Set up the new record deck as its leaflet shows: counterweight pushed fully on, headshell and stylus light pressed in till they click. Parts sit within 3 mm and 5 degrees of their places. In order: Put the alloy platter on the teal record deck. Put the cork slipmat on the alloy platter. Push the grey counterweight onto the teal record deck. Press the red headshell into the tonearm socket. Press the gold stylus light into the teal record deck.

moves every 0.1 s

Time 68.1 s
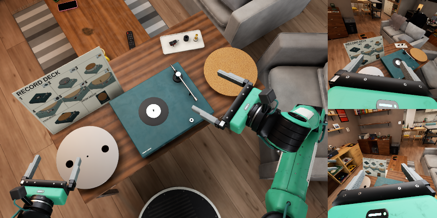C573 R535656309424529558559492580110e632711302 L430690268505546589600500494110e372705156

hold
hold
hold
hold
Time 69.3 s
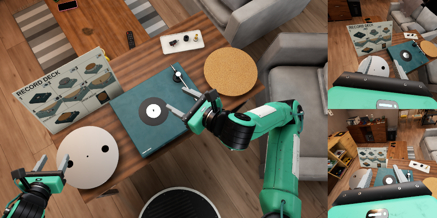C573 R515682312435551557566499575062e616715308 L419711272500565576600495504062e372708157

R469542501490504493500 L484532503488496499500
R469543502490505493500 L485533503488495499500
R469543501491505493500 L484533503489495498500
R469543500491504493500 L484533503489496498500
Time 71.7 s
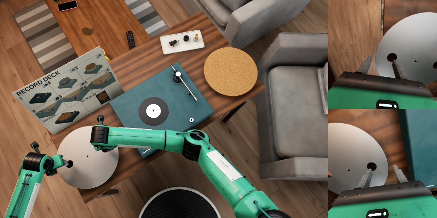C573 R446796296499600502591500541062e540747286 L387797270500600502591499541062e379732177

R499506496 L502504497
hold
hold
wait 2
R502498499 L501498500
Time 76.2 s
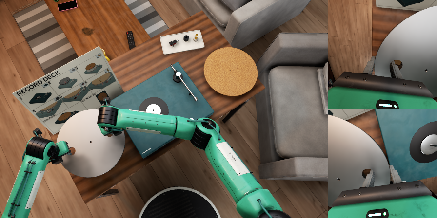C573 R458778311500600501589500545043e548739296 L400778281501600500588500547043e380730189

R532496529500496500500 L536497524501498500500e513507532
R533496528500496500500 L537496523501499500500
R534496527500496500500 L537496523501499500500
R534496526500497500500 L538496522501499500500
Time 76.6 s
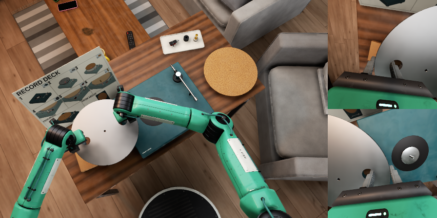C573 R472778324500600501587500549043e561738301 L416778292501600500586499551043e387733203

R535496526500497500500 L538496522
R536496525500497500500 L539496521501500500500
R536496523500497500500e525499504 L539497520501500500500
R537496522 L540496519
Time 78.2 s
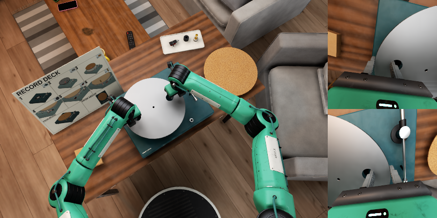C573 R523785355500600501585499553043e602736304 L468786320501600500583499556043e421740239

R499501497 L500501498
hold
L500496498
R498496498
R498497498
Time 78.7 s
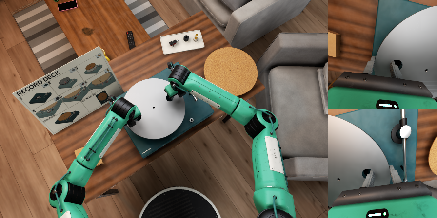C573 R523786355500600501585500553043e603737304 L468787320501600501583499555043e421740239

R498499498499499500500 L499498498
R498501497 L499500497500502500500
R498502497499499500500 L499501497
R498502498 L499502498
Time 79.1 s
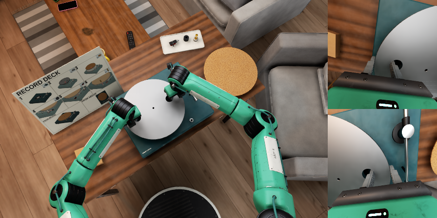C573 R523788355500600500584500554043e602738303 L468789319500600500583500556043e422741239

R499501498 L500502498500502500500
R499501498 L500502498
R499502498 L500502498
R499502498 L500502498
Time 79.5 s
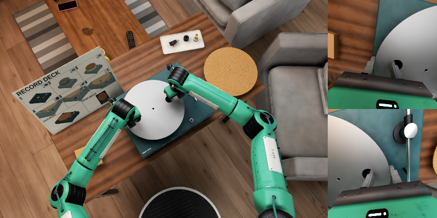C573 R523791355500600500585500553043e601738303 L467791319500600500583500555043e422742239

R499501498 L501502498
R499501498 L501501498
R499501498 L501501498
R499501498 L500502499
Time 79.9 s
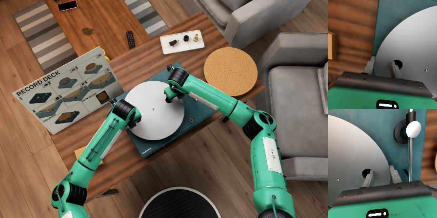C573 R523793355500600500584500554043e601739303 L467793319500600500583500556043e422743238

R499501498 L500502499
R499501498 L501502498
R499501498 L501502498
R499501498 L500501498
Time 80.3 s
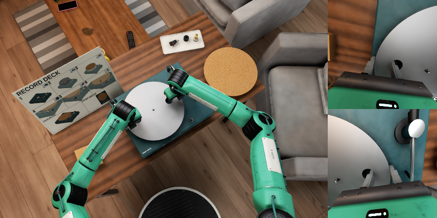C573 R523795355500600500584500554043e601740302 L467796319501600500583500556043e423744238

R499500498 L500501498
R499499498
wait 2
R500496498500500500500
hold
L501497498
hold
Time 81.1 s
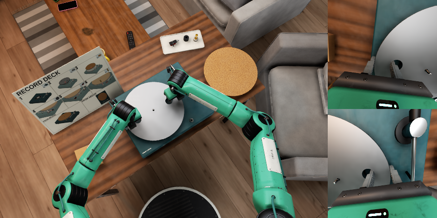C573 R523796355500600500585500553043e601740302 L467797319501600500583500555043e423744238

R500498499500500500517 L501499498500500500517
hold
R500499498
hold
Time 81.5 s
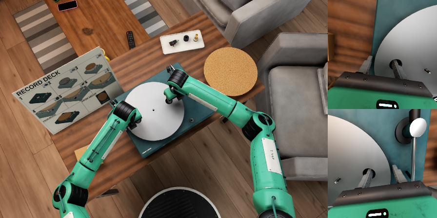C573 R523796354499600500585500553060e601740302 L468796319501600500583500555060e423744238

R500497499 L499496499
R501485499500499500500 L499485499
R501474499 L499475499
R501470499 L499470499
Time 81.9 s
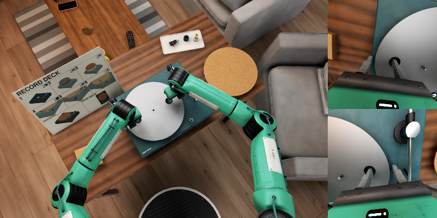C573 R523791354499600500584500554060e601738303 L468791319501600500583500555060e422742239

R501473499500501500500 L500473499
R501485498 L500486499
hold
hold
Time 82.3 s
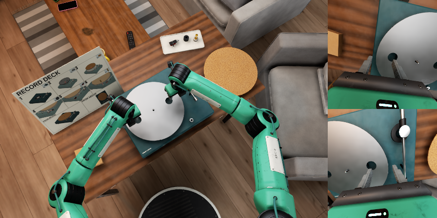C573 R523784354499600500585500553060e602736304 L468784320501600500583500555060e421739240

hold
hold
hold
R498498498 L499499498
hold
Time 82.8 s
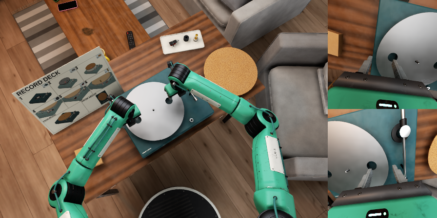C573 R523784354499600500585501553060e602736304 L468784319501600500583500555060e421739240

hold
hold
R504496500501502501462 L499498498501500500500
R509492502501504503500 L499496497503501501500
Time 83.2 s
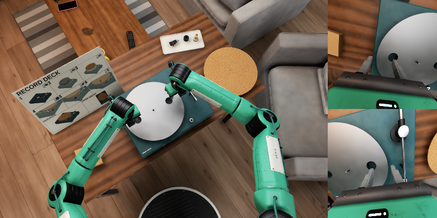C573 R524783355498600501586501552038e603736304 L467784319500600501583499555060e421739240

R518486504502507506500 L499492496505503502500
R526481505502510509500 L499490495507504502500
R531479506502511511500 L498488494509505502500
R533480507503512512500 L497488494510506502500
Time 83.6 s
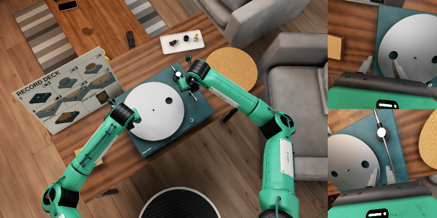C573 R536775358484599505591513538022e617735301 L467780317497599513587496549060e416739236

R533484507503513513500 L497489494509506502500
R533488506503514513500 L497490494509505502500
R534491505503514512500 L497490494510505502500
R532493503503513512500 L497491493510506502500
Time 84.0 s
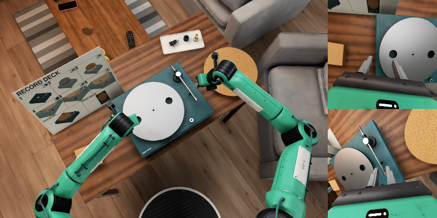C573 R551770361467593515593529520022e635733292 L466775315495596527591493541060e410739231

R532496502503513513500 L497492493509506502500
R533499502503513513500 L496493493509505503500
R533502502503513512500 L497494493510505503500
R533504501503513512500 L496495493510506502500
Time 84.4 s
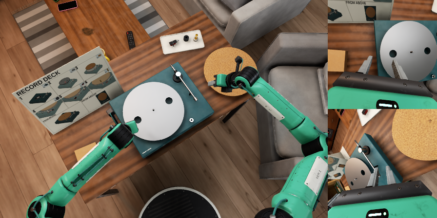C573 R566771362454585527588547503022e652731280 L465773312494591542595492531060e405739226

R533506501503513512500 L496496492510506502500
R532507500503513512500 L496497492510506502500
R532509499503513512500 L496498492509506502500
R533511499503513513500 L496500492509505502500
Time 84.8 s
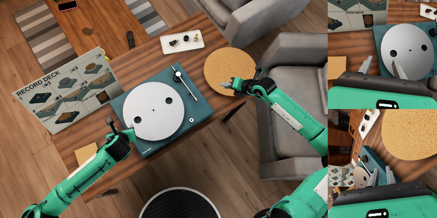C573 R580775363446574540577563489022e665725268 L463772309495584555597492521060e399740218

R533513499503513513500 L496501492510505503500
R533515498503513512500 L495502492510506503500
R533516497503513512500 L495504491510506502500
R532516497504513512500e509500481 L495506491510506502500
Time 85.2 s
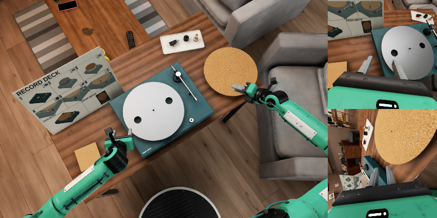C573 R595782363442561554560577478022e672717259 L461773306497574567599493512060e395742210

R533519497504514513500e506515477 L495508490510506502500
R534521497503514513500e502533470 L494510490510505502500
R535522496503513512500e496550462 L494512489510505502500
R535522495503513512500e489557459 L494513489510505502500
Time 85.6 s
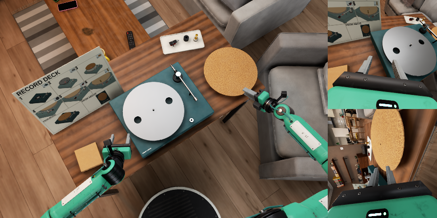C573 R608790362443548567541587472022e674730245 L459778302500565576600496504060e391744198

R532521495503513511500e483555462 L494514490509505502500
R528519496503511510500e480548469 L495514491508505502500
R520515497502508507500e483534480 L496511493506504502500
R512508498501505504500 L497507495503502501500
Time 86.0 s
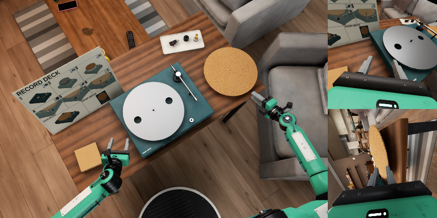C573 R622799361449537577522593470022e667750231 L457784299504555583600499496060e389747189

R505503499 L499503497
R501500499500501501500 L499500498501500500500
hold
hold
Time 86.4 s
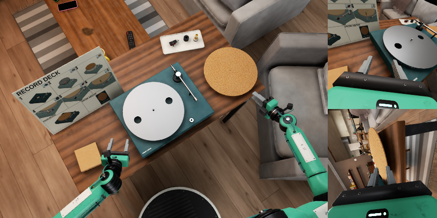C573 R622800361449537578520593470022e665752230 L457785298504555584600500495060e389747188

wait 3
L499500500
hold
L499499499
hold
hold
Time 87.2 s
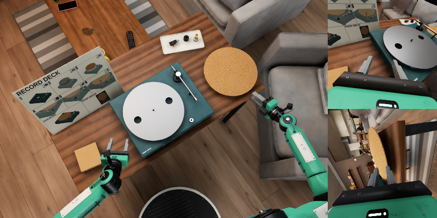C573 R622800361449537578521593470022e666752230 L457785298504555584600499496060e389747188

R499501500503500501500
R499503501506500503500
R498505502508500505500
R497506503510500506500
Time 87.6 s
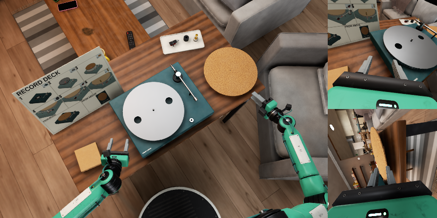C573 R622801361448531580518595475022e658762227 L457785298504555584600499496060e389747188

R496508504511500507500
R497508504511500507500
R497508503511500507500
R496507504511501506500
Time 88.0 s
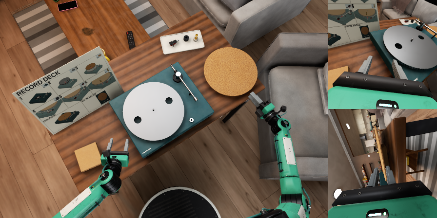C573 R621806363446512583507599491022e640777228 L457785298504555584600499496060e389747188

R493505509508501505500
R491502513504500503500
R491500513
R493499510
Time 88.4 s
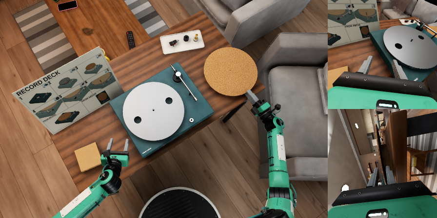C573 R617808369446500584501600501022e631781235 L457785299504555584600499496060e389747188

R497498504
R499498500
hold
hold
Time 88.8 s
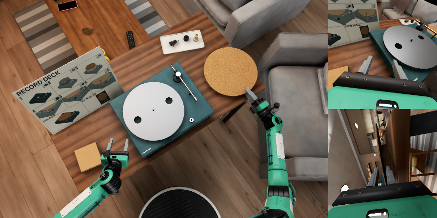C573 R616808370446500584501600500022e630780236 L457785298504555584600499496060e389747188

hold
hold
R500499500
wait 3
R500499499500500500478
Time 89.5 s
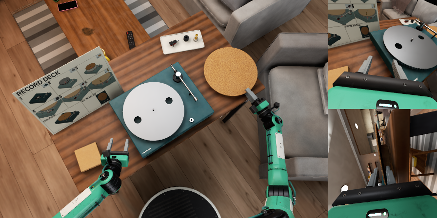C573 R616808370446500584501600500022e630780236 L457785298504555584600499496060e389747188

hold
hold
hold
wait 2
R500494499
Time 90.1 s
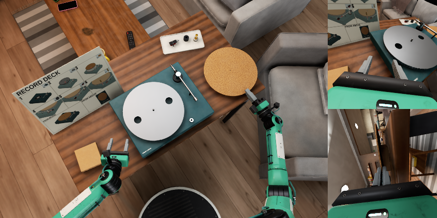C573 R616808370446500584501600500003e630780236 L457785298504555584600499496060e389747188

R499487499
R499475499501500500500
R499463498
R499453498
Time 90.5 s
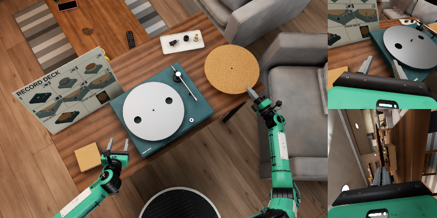C573 R616798370446501584501600500003e635778233 L457785298504555584600499496060e389747188

R497449496501499501500e523487492
R489456491501497501500e520488491
R479466485501495500500e517490490
R467477477501493500500e511494487
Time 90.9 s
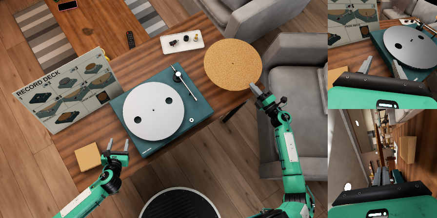C573 R611780367443500582501600500003e646772228 L457785298504555584600499496060e389747188

R458486471501492501500e505498485
R454492469501492501500e501500485
R452494469500492500500e500501487
R452495470500492500500
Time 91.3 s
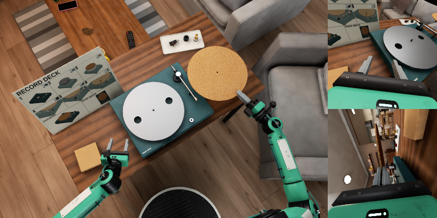C573 R592776354434500575501600501003e648771221 L457785298504555584600499496060e389747188

R453496471501493500500
R452497471501495500500
R453498473500496501500
R452499473500495501500
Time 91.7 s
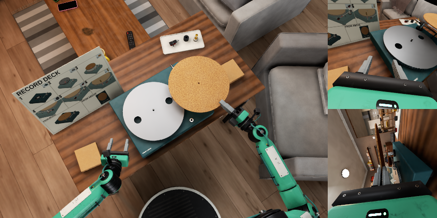C573 R573775343428500570501600501003e648772217 L457785298504555584600499496060e389747188

R452500473501496500500
R453500475501497500500
R451501475500497500500
R452502475500497500500
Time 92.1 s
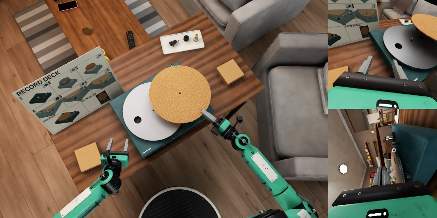C573 R549776330425500566501600501003e647772219 L457785298504555584600499496060e389747188

R452503476
R452503477
R455504478500498500500
R465509482
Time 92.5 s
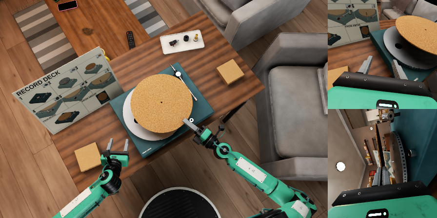C573 R531777321424500565501600501003e645773228 L457785298504555584600499496060e389747188

R474512487
R486511492
R495508496
R500504499
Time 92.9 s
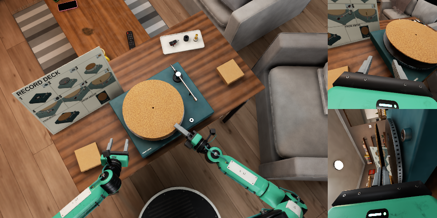C573 R521783316423500564501600501003e638778225 L457785298504555584600499496060e389747188

hold
hold
hold
R500499499
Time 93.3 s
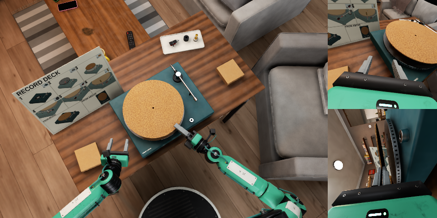C573 R521783317423500564501600501003e638778225 L457785298504555584600499496060e389747188

R500501499
R500504499499500499500
R501505499
R501505500499500499500
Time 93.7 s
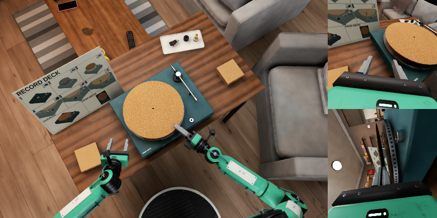C573 R521786317423502564502600499003e638778226 L457785298504555584600499496060e389747188

R500504499
R500504499
R500504499500500500500
R500503499
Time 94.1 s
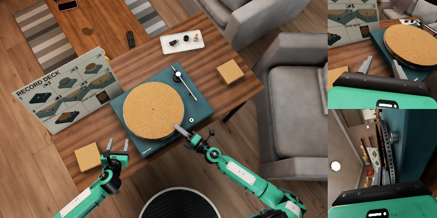C573 R521788317423503564503600499003e638778225 L457785298504555584600499496060e389747188

R500502499
R500500499500500500500
hold
hold
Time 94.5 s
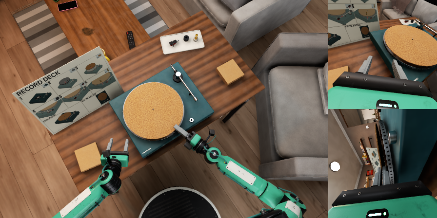C573 R521788317423504564504600498003e638778226 L457785298504555584600499496060e389747188

R501499499500500500510
R500499499500500500509
R500498500
hold
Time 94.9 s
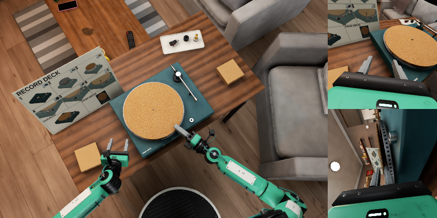C573 R521788317423504564504600498012e638778226 L457785298504555584600499496060e389747188

R501499499
R504499496
R508499493
R512500489
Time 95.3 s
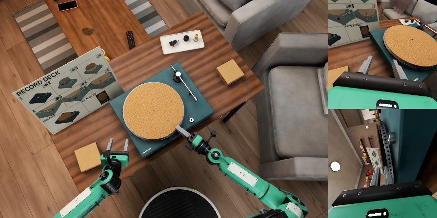C573 R523788315423504564504600498012e639778224 L457785298504555584600499496060e389747188

R515499486
R514490486
R512478489e526481510
R509466493501500501500e536470534
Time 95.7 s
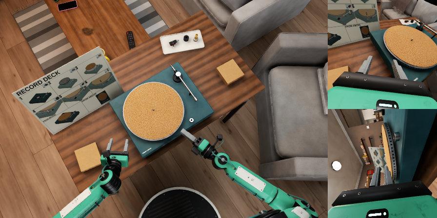C573 R529782310423504564504600498012e646773220 L457785298504555584600499496060e389747188

R505460495e536463547
R503464497e526468541
R501474498e514479527
R500485498500500500500e506489515
